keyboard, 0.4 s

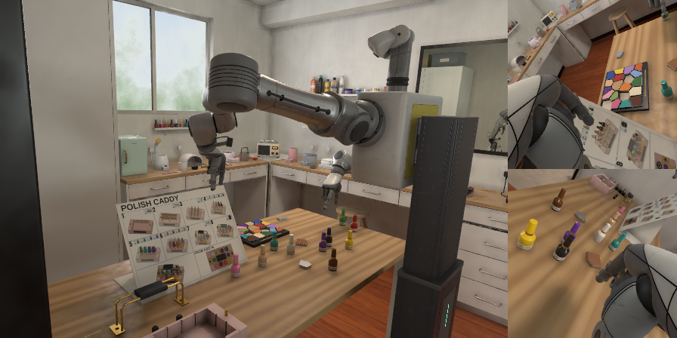R 380 452 1519, -1 100 -2, -65 -3 -76, 73, tips 9 -10 133, 16 112 134, 7 47 81, -11 43 71. L -115 274 1128, 1 100 3, -19 3 -98, 39, tips 13 -13 133, 16 -89 136, 6 -47 80, -11 -43 71. Base. Camera 579, 1 19 98, 100 -3 0

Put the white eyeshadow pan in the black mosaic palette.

R> x1 L> d29 f29 w72 e19 x3 thumb 1 -2 1 index 0 1 -1
